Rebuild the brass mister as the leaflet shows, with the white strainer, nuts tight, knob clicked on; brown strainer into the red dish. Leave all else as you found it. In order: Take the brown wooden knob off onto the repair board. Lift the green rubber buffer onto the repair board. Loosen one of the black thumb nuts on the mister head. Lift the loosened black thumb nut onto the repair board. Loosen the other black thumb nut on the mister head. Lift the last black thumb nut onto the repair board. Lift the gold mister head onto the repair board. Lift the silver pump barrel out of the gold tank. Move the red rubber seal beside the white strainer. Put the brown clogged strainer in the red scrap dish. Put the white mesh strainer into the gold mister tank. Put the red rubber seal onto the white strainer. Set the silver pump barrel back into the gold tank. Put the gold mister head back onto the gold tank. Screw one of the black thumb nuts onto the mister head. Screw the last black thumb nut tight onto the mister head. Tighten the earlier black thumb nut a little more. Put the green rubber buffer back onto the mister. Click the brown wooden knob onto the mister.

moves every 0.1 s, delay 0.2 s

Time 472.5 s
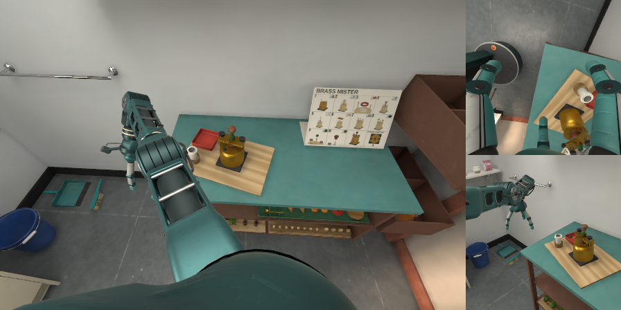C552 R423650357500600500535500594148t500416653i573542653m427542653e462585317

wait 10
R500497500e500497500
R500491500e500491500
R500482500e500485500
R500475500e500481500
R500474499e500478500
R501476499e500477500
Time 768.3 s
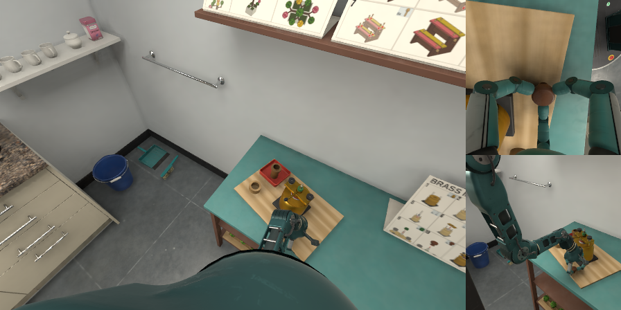C552 R559723320500600500404500473033t500476636i522512635m479512635e512647260

Rt500517486i475486477m525486477
R500499500t500517488i477487480m523487480
R500490501t500515490i479488484m521488484
R500479501t500514491i480489485m520488485
R501462503500501500500t500513492i481489487m519489486
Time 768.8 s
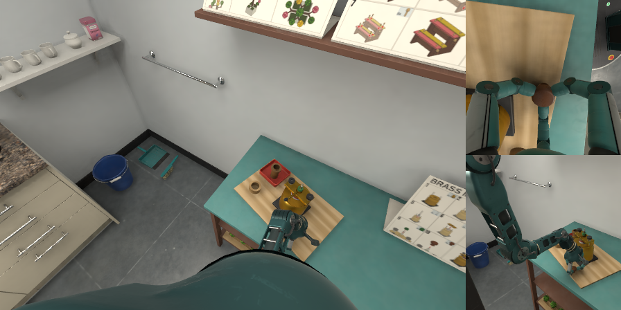C552 R559723320500600500404500473027t500478634i519511634m481511634e512647259

R501449504500502500500t500512492i482490488m519490487
R502441506500503500500m518490488
R502439506500503501500t500511493i483491489
R502438507499503501500i483491489m517491488
R503440509499504500500i484491489m517491489
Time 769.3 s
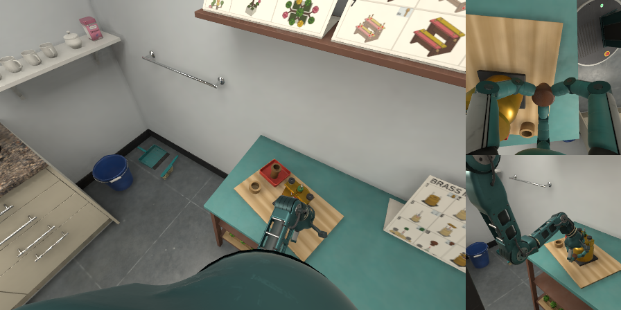C552 R560699322501600501403501476028t500478635i519511634m481511634e511647259

R505450516499507500500t500510493m516491489
R508461525499510501500
R512470539499516501500
R516475549500521500500
R517479553500522500500
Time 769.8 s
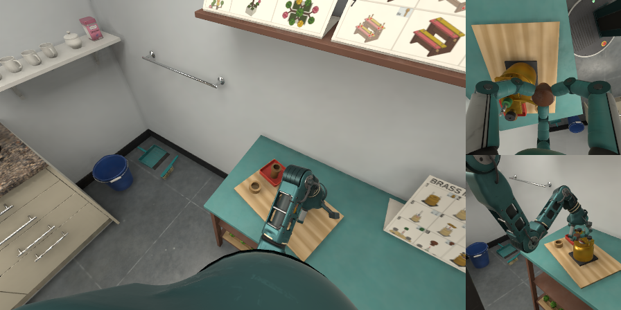C552 R562673331500600500401500488028t500478634i519511634m481511634e517643272

R515483549500520500500
R511494535500515500500
R507504520500510500500
R502507508
R500504503
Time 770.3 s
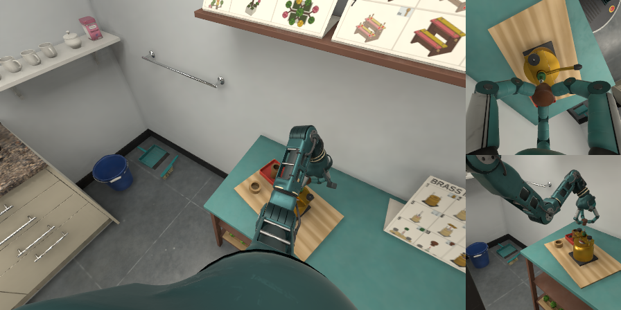C552 R569666353500600499402500522028t500478634i519511634m481511634e527627298

R500503500
R500503500
Ri484492490
hold
hold
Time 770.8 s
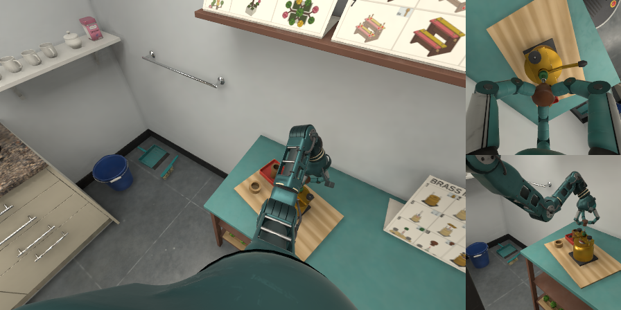C552 R570668355500600500403500524028t500478634i519511634m481511634e528625300

R500507499
R500513500
R500515500
R500511500
R500507500
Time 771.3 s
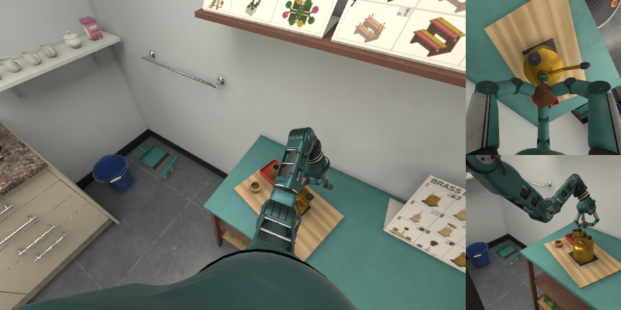C552 R570672355500600500403500524028t500478634i519511634m481511634e527625300

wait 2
Ri484492490m517492489
Ri484492490m517492489
Ri484492490m517492489
R500503500i484492490m517492489
R500508500i484492490m517492489
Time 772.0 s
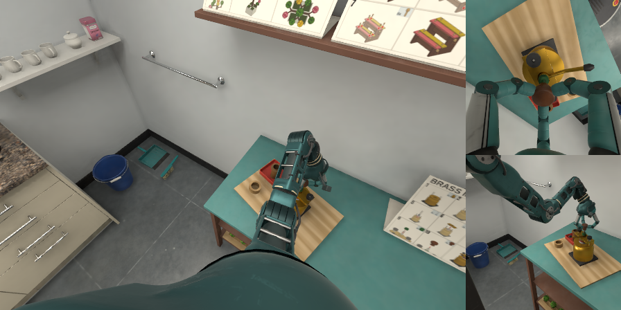C552 R570674355500600500403500524028t500478634i519511634m481511634e527626299

R500511500i484492490m517492489
R500514499t500511494i483492489m517491488
R500515499t500512494i481491489m519490488
Rt500514493i481489487m520489487
R500509500t500515492i479488485m522488485
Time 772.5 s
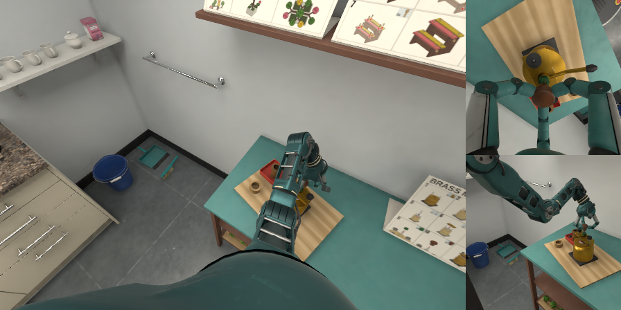C552 R571676356500600501403500524028t500478633i519511633m481511633e528626300

R500503500i478488485m522487484
R500497499
R500490499t500515491
R500484500t500515491i479488484m521488484
R500483500t500514492i480489485m520488485
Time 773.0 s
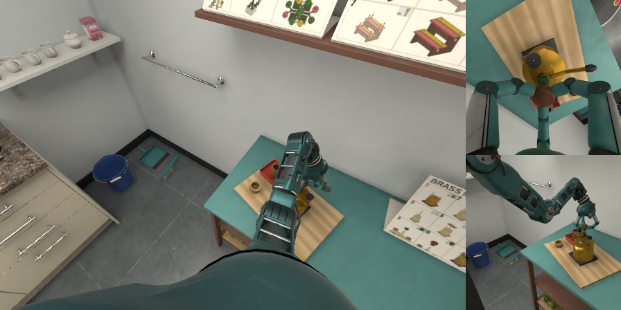C552 R570675355500600500403500524027t500478634i519511634m481511634e527626299

R500489499t500513492i481489486m519489486
R500495499t500512493i482490487m518490487
Ri483490488m518490488
Rm517490488
Rt500511493
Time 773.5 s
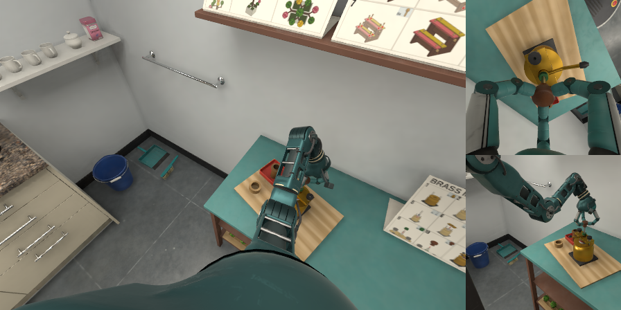C552 R570669355500600500403500524028t500478634i519511634m481511634e527625300

R500503500m517490489
R500508500t500511494
R500511500i484490489
R500512500t500510494i485491490m515491490
R500509500t500505498i493496496m507496496
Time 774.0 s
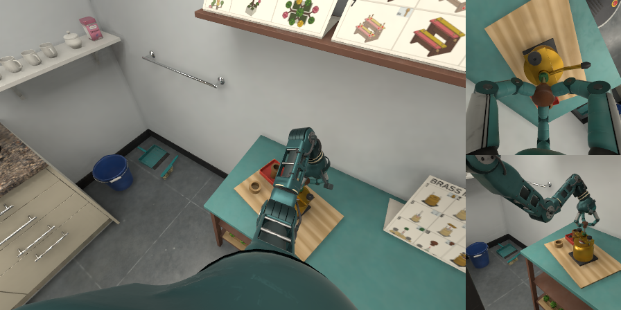C552 R570672355500600500403500524028t500478634i519511634m481511634e528625300

R500506499t500500499i499500500m501500500
Rt500499500i500500499m499500500
R500501500t500498499i501500499
Rt500498499i501501499m499501499
Rt500496500i502501500m498501500
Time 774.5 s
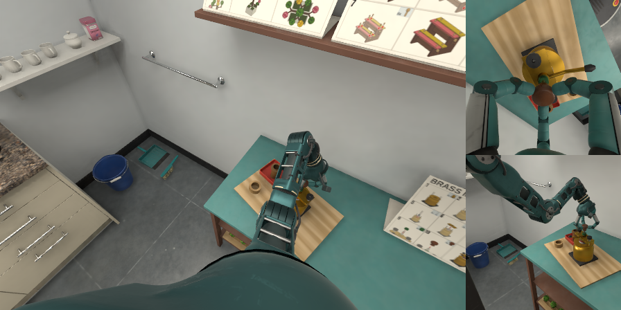C552 R570675355500600500403500524032t500476635i521512635m479512635e527626299

Rt500493503i507504503m493504503
Rm493504503
Rt500496502
Rt500498501i502501501
Rt500499501
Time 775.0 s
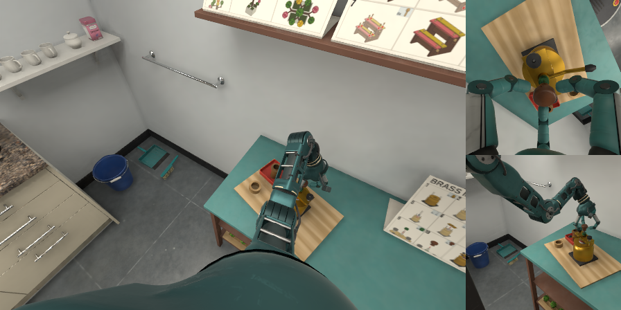C552 R570675355500600500403500524046t500468637i527516637m473516637e527626299

R500494500
R500487500t500499501i501501501m499501501
R499477498t500496506i506504509m494503509
R497469494t500491513i509505513m492505513
R491469486i507504511m493504511
R486475478
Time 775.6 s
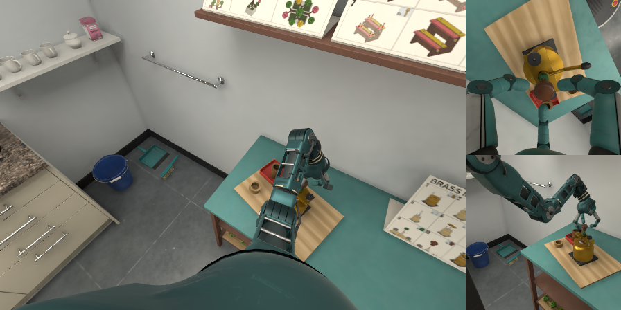C552 R570670355500600500403500524054t500465640i530518640m469518640e527625299

R485483476
R488489481
R493494489
R498498496t500499500
hold
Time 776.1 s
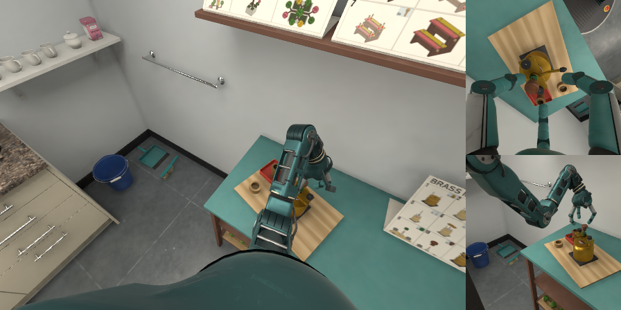C552 R564658346500600500403500524069t500458651i538522651m462522651e525630295

hold
hold
hold
hold
hold
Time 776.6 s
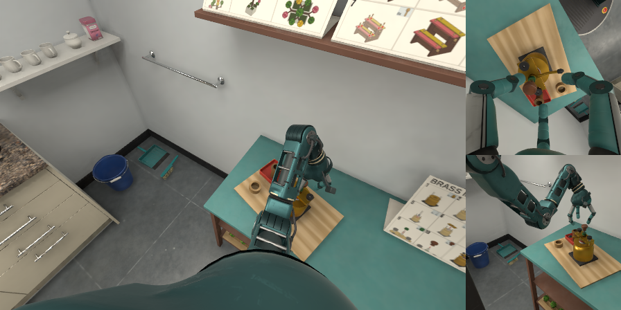C552 R563658344500600500403500524070t500457651i538522651m462522651e524630294

hold
hold
hold
hold
hold
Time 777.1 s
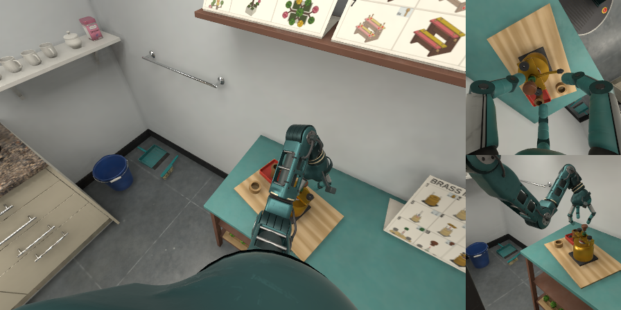C552 R563658344500600500403500524070t500457651i538522651m462522651e524630294

hold
hold
hold
hold
hold
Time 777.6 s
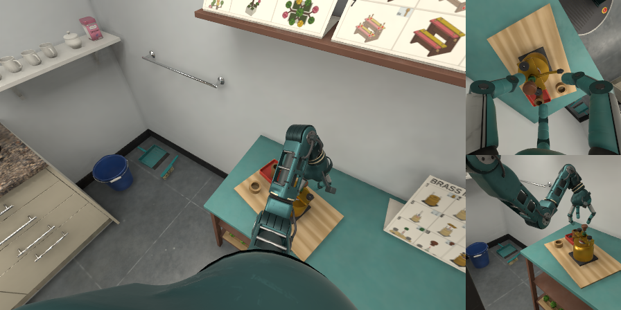C552 R563657344500600500403500524070t500457651i538522651m462522651e524630295

done
